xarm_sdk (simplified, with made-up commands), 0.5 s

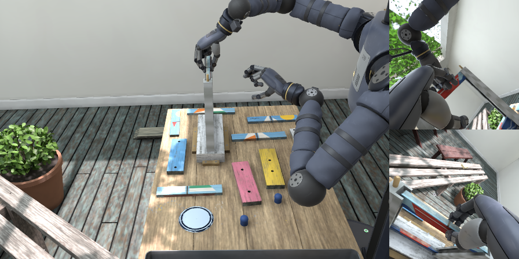R 602 -30 300, 2 -3 -100, 97 24 1, 7, tips 15 36 124, 24 58 125, 6 58 125, -10 43 56, -22 42 51. L 450 -31 242, 83 -26 -50, -38 39 -84, 62, tips 15 -8 124, 24 -85 126, 7 -85 125, -10 -40 66, -22 -39 60. Base. Camera 328 1102 779, 24 -81 -53, -97 -25 -5
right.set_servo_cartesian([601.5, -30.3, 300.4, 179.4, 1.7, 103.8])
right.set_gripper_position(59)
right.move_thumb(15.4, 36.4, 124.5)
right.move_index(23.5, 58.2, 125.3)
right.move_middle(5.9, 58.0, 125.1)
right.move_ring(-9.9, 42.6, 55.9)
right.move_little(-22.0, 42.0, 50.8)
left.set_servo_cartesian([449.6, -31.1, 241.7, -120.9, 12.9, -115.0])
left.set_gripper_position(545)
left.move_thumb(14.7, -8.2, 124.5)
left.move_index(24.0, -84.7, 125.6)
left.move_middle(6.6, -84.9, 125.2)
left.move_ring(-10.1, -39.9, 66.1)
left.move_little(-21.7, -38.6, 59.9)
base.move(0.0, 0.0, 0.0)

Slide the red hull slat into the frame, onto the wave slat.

right.set_servo_cartesian([601.5, -30.9, 363.8, 179.4, 1.7, 103.8])
right.set_gripper_position(0)
right.move_thumb(18.0, 56.4, 117.2)
right.move_index(21.7, 47.7, 121.5)
right.move_middle(5.5, 48.6, 120.8)
right.move_ring(-10.1, 42.8, 55.8)
right.move_little(-21.6, 42.0, 50.7)
left.set_servo_cartesian([449.4, -31.0, 242.2, -120.9, 12.9, -114.9])
left.set_gripper_position(543)
left.move_thumb(14.8, -8.3, 124.5)
left.move_index(24.0, -84.9, 125.6)
left.move_middle(6.5, -84.4, 125.2)
left.move_ring(-10.2, -39.9, 66.2)
left.move_little(-21.4, -38.6, 59.9)
base.move(-0.1, 0.0, 0.0)
